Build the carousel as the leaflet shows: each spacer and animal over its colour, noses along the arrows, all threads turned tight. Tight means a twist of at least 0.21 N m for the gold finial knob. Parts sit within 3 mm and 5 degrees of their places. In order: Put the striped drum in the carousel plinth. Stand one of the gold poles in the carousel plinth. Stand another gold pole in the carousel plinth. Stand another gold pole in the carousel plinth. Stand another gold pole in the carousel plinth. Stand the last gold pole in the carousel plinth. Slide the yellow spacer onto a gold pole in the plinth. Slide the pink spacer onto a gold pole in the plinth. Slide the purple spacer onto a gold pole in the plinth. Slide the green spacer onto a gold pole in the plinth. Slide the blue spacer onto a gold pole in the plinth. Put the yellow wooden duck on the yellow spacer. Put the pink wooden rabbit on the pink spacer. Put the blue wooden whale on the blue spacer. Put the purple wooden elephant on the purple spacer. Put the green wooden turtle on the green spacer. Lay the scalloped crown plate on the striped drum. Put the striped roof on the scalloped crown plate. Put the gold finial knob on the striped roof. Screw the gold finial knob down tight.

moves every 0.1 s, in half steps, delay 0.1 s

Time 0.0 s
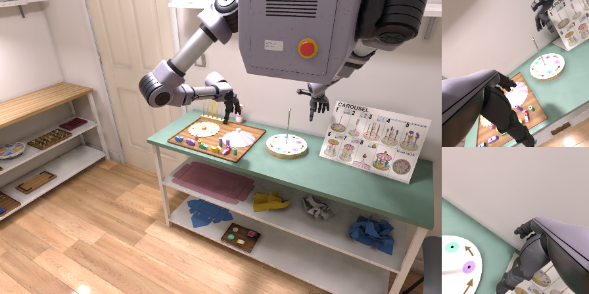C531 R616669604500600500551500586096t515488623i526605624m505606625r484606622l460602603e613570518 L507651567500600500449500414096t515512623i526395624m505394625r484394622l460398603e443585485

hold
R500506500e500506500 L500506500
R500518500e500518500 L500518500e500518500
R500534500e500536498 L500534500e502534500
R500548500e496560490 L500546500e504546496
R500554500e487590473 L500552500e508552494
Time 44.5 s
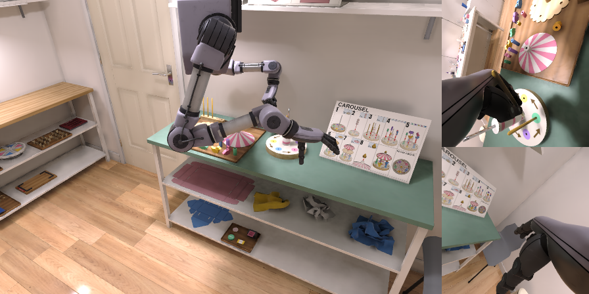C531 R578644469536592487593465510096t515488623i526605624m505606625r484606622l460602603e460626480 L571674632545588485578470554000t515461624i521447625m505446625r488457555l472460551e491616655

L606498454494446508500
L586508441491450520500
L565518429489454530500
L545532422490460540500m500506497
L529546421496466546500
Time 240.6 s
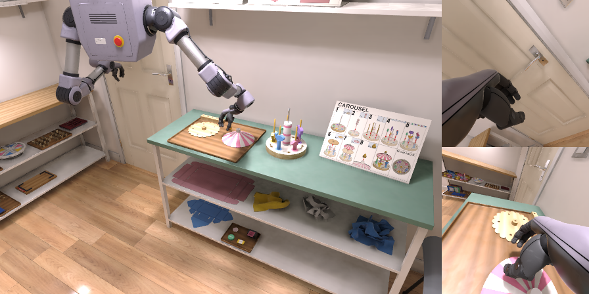C531 R497699636474595485447499585045t515517624i523577626m505577626r489540566l473538560e493610565 L336644710498593538463534414025t515473624i522433625m505433625r489460566l473463559e311626595

R427510573500558496500
R425508577500558496500
R427508577502558496500
R433508571502554496500
R441508562500548496500
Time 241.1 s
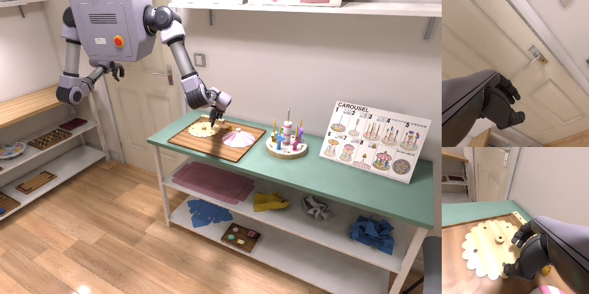C531 R477701656472596500497500600045t515517624i523577626m505577626r489540566l473538560e469623562 L336644710498593538463534414025t515473624i522433625m505433625r489460566l473463559e311626595

R454510548500538496500
R465512535500528496500
R481510517
R496504504500504498500
R502500500
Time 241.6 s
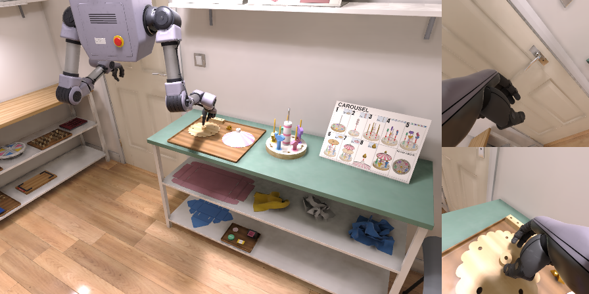C531 R468704666475597506523500597045t515517624i523577626m505577626r489540566l473538560e445630569 L336644710498593538463534414025t515473624i522433625m505433625r489460566l473463559e311626595

hold
R498502500
R496514500
R492528502498500500500
R490534504
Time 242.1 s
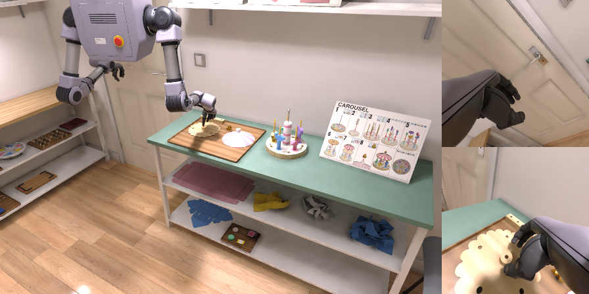C531 R468706665475597506523500597045t515517624i523577626m505577626r489540566l473538560e444630569 L336645710498593538463534414025t515473624i522433625m505433625r489460566l473463559e311626595

R492532502
R494528500
R494520500t500503500i500498500m500497500
R498510502t500506500i499494500m500494500
R500504500
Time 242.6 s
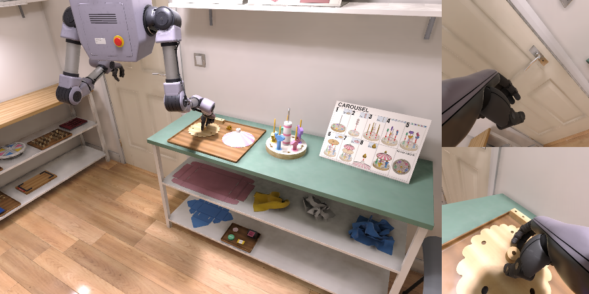C531 R466713666475597506523500597043t515518624i523576626m505575626r489540566l473538560e442631573 L336644710498593538463534414025t515473624i522433625m505433625r489460566l473463559e311626595

Rt500505500i499494500m500494500
Rt500504500i499494500m500494500
Rt500504500i499494500m500494500
Rt500504500i499494500m500494500
Rt500504500i499494500m500499500
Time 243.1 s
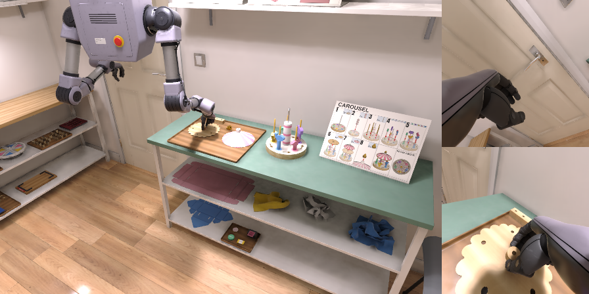C531 R466713666475597506523500597027t515525624i522566626m505566626r489540566l473538560e442632573 L336644710498593538463534414025t515473624i522433625m505433625r489460566l473463559e311626595

Rt500501499i500498499m500498499
Rt501514497i499493498m500493497r500500499l500500499
Rt502525491i499488495m500487494r500500497l500500497
Rt502525492i499488496m500488495
R500496500i499487496m500488495r500500497
R500482504502498500500t503524492i499486496r500500497l500500498
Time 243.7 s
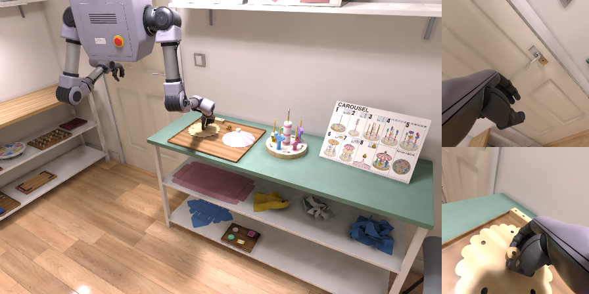C531 R466713666475597506523500597022t515527624i522564625m505564625r489540563l473538557e442632573 L336644710498593538463534414025t515473624i522433625m505433625r489460566l473463559e311626595

R500464510504496498500t503525492l500500498
R501446524512488494500t503525491m500487495r500500497l500500498
R505438532518484495500t504527490i499485495r500501497l500500498
R532442509508498506500t504531488i499483494m500485494l500501498
R561448480491514520500t504532487i499482493m500484493r500501498l500501498
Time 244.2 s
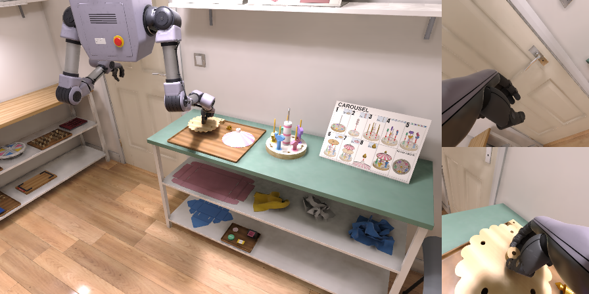C531 R466703670477597512516492598021t515528624i522564626m505564625r489540559l473538554e444631571 L336644710498593538463534414025t515473624i522433625m505433625r489460566l473463559e311626595

R574466457477526527500r500501498l500501498
R570480451469534527500l500501498
R568484449467540525500r500501499
R568484451467542521500
R570480451467546517500
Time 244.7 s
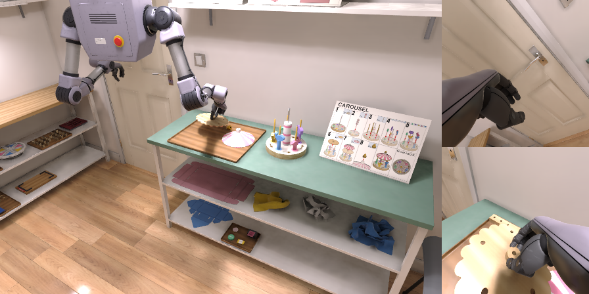C531 R483694660459591501539516590021t514528624i522564625m505563625r488542556l472539551e465625564 L336644710498593538463534414025t515473624i522433625m505433625r489460566l473463559e310626595

R570478457470546511500
R570476459470548509500
R570474461472548507500
R570472461474550503500
R570472463474550499500
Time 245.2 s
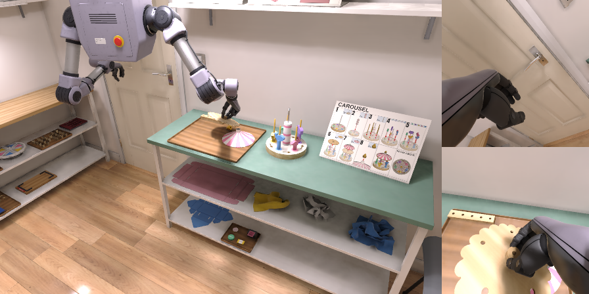C531 R502687648448585497570544556021t514528624i522564625m505563625r488542556l472539551e484614559 L336644710498593538463534414025t515473624i522433625m505433625r489460566l473463559e310626595

R570470463476552495500
R569468465478552493500
R569466465478552491500
R569466467481552487500
R569462469483552483500t505532487r500501500l500501500
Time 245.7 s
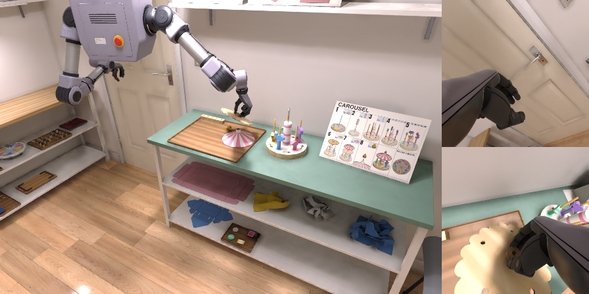C531 R521679638452588503588548507021t514528624i522564625m505563625r488542556l472539551e499600558 L336644710498593538463534414025t515473624i522433625m505433625r489460566l473463559e310626595

R571458469483552481500
R569454471487550477500
R567452475489548476500
R565450475491548474500
R565448477491548472500
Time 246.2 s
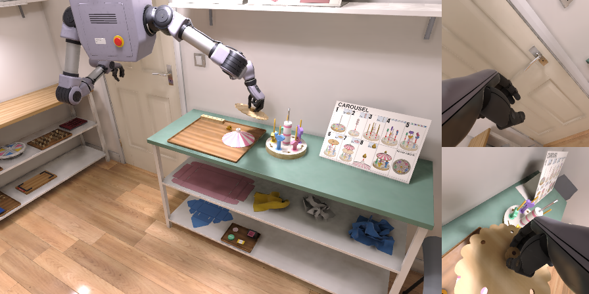C531 R541668630473596510586529458021t515528624i522564625m505563625r488543556l472540551e510586560 L336644710498593538463534414025t515473624i522433625m505433625r489460566l473463559e310626595

R563444475493546468500
R563442473495546466500
R563446467493544466500
R560456456491544468500
R559476432491546478500
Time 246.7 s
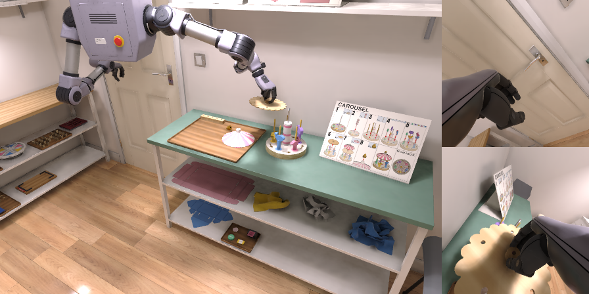C531 R560653623508599509564502423021t515528624i522564625m505563625r488543556l472540551e518573565 L336644710498593538463535414025t515473624i522433625m505433625r489460566l473463559e311626595

R564492415490548488500
R565496427498546492500
R554502448508542492500
R545498472512530492500
R533500487512522494500
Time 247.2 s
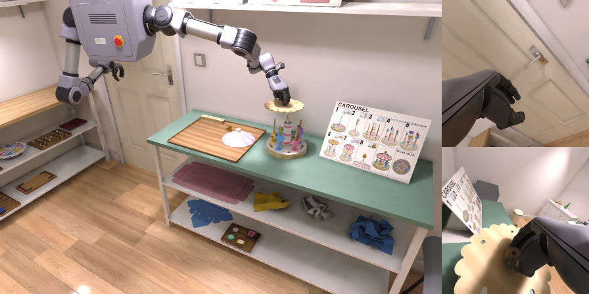C531 R577650605523597500526494404021t515528624i522564625m505563625r488543556l472540551e520568568 L336644710498593538463534414025t515473624i522433625m505433625r489460566l473463559e311626595

R516500497508510496500
R504502500
R502498502500500500500
hold
hold
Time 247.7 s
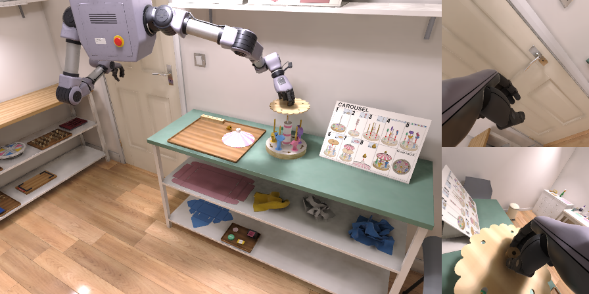C531 R582650604525597504516500401021t515528624i522564625m505563625r488543556l472540551e520569568 L336644710498593538463534414025t515473624i522433625m505433625r489460566l473463559e311626595

R504504496498500502500
R504512494498500506500
R500516496500500506500
R500510498
R500508500
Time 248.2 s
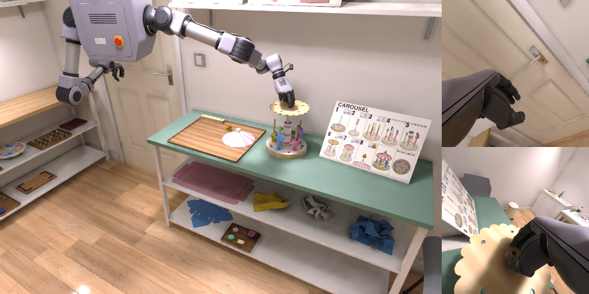C531 R582652603522597503516499401021t515528624i522564625m505563625r488543556l472540551e518576568 L336644710498593538463534414025t515473624i522433625m505433625r489460566l473463559e311626595

R500508500
R500506500
hold
R500500500
hold
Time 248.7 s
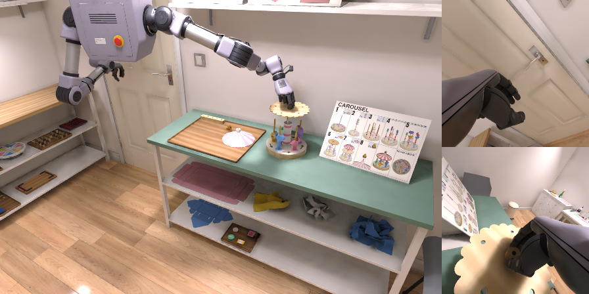C531 R582654603522597503516499401021t515528624i522564625m505563625r488543556l472540551e516580568 L336644710498593538463534414025t515473624i522433625m505433625r489460566l473463559e311626595

R500502500
R502520500
R500542500500502500500
R498554500
R500556500
R500550500498502498500
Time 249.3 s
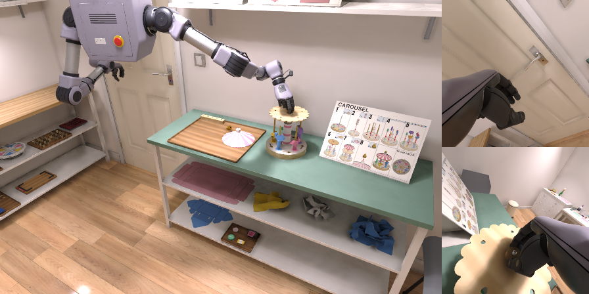C531 R582662603522598503515499401021t515528624i522564625m505563625r488543556l472540551e511592571 L336644710498593538463534414025t515473624i522433625m505433625r489460566l473463559e311626595

R500542502
R500526502500498500500
R500512500500494500500
R500504498500490498500
R500502500500488500500
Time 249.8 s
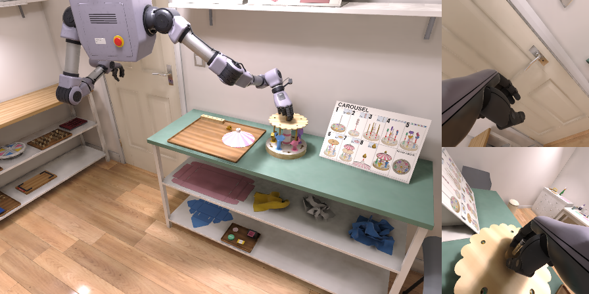C531 R582671603522598502516499401021t515528624i522564625m505563625r488543556l472540551e506601577 L336644710498593538463534414025t515473624i522433625m505433625r489460566l473463559e311626595

R502500500500488500500
R502498500500488500500
R500500498500490500500
R500500498500492500500
R500502502502498500500t505532487i498481493m500486494
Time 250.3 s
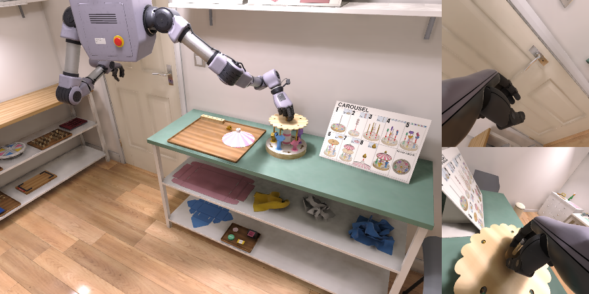C531 R582671603521598504527498404021t515528624i522564625m505563625r488543556l472540551e506600573 L336644710498593538463534414025t515473624i522433625m505433625r489460566l473463559e311626595

R500502500500504500500
R500504500500508500500
R500504502500508500500
R500504500500508500500
R500504500500506500500
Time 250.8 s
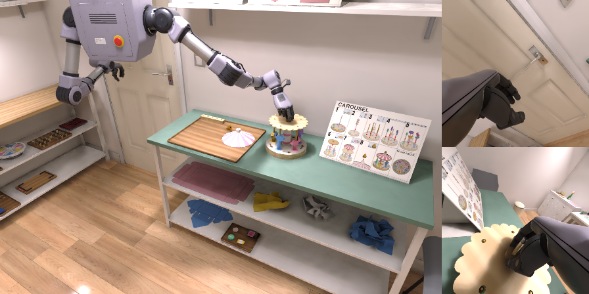C531 R582672603522598504524499403021t516528624i522564625m505563625r488543556l472540551e505601574 L336644710498593538463534414025t515473624i522433625m505433625r489460566l473463559e311626595

R500504500500506500500
R500504500500508500500
hold
hold
hold
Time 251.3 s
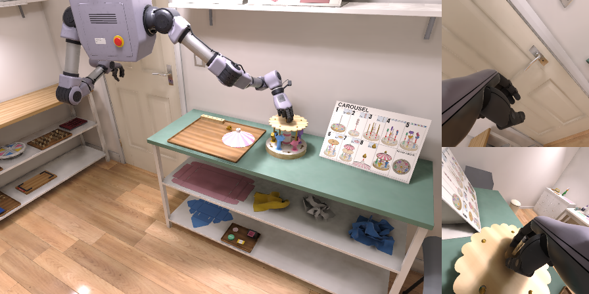C531 R582673603522598503518499402021t516528624i522564625m505563625r488543556l472540551e505603577 L336644710498593538463534414025t515473624i522433625m505433625r489460566l473463559e311626595

R500500500500496500500
R500500500500494500500
R500500500500494500500
R500500500500494500500t502525491i499486495m500489496
R500500500500494500500t500509498i500495499m500496499
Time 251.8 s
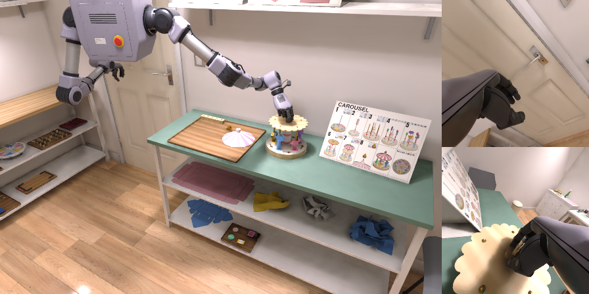C531 R582673603522598504522499402021t516528624i522564625m505563625r488543556l472540551e505602576 L336644710498593538463534414025t515473624i522433625m505433625r489460566l473463559e311626595

Rt500499500i500501500m500501500
hold
Ri500501500
Rt500500499m500501500
Rt500498500i500502500m500503500
Rt500494500i501507500m500508500r500499503l500499502
Rt499492500i501509499m500510499r500499505l500499504
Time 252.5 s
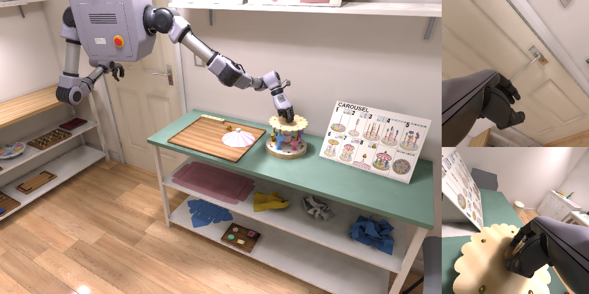C531 R582673603522598504524499403027t516525624i522566626m505566626r488543556l472540551e505602575 L336644710498593538463534414025t515473624i522433625m505433625r489460566l473463559e311626595

Rt499495500i501506499m500507499r500499505l500499504
Rt499499500i500502500m500502500r500499505l500499505
Rr500499505l500499504
R500496500r500499504l500499503
R496478498r500499503l500499502
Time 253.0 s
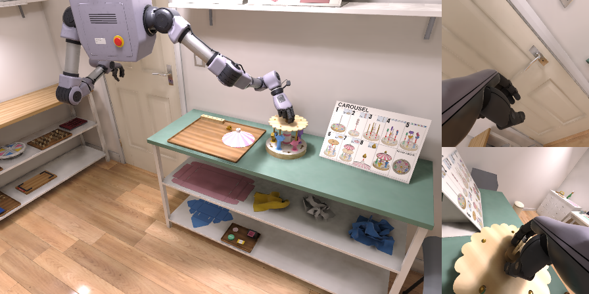C531 R582673603521598504524499403040t515519624i523574626m505574625r489541564l473538558e505602575 L336644710498593538463534414025t515473624i522433625m505433625r489460566l473463559e311626595

R488460500t500499500i500502500m500502500
R466462511500492502500t500498500m500503500
R439476526500482506500i500502500
R412498540498472510500m500501500
R398516550496466510500
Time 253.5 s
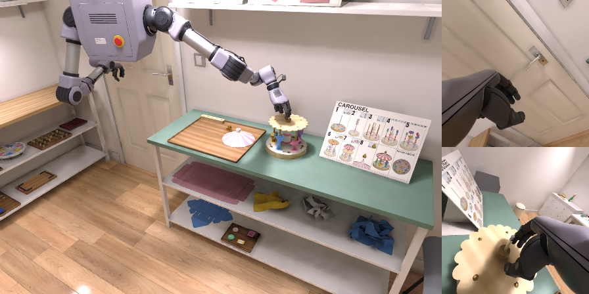C531 R574666605520598505530499405043t515518624i523576626m505576625r489540566l473538559e509592566 L336644710498593538463534414025t515473624i522433625m505433625r489460566l473463559e311626595

R390528554496464510500
R390530556496464512500
R394532556496464510500
R396536556496464510500
R396542554496464510500
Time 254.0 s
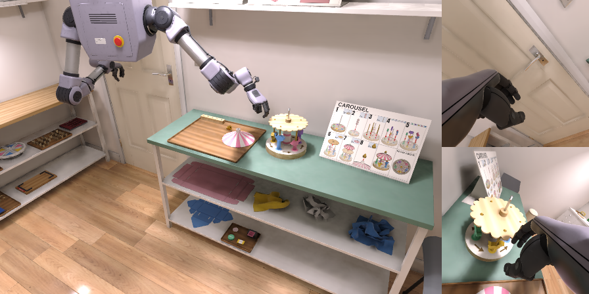C531 R546672619510599506560499420044t515518624i523576626m505576625r489540566l473538559e494608563 L336644710498593538463534414025t515473624i522433625m505433625r489460566l473463559e311626595

R402548552494464508500
R414556545494468506500
R433560535496472504500
R457556522496478504500
R478546511498484504500
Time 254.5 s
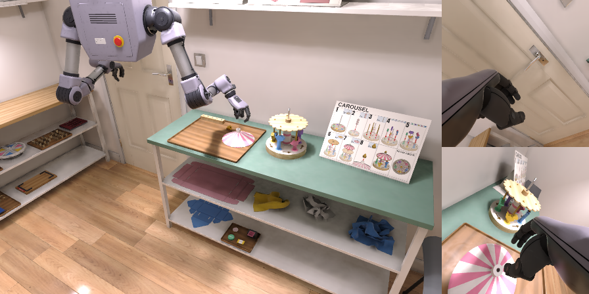C531 R521686631502600501581500442044t515518624i523576626m505576625r489540566l473538559e465627571 L336644710498593538463534414025t515473624i522433625m505433625r489460566l473463559e311626595

R494526504500492502500
R498510500500498500500
hold
hold
R502514502
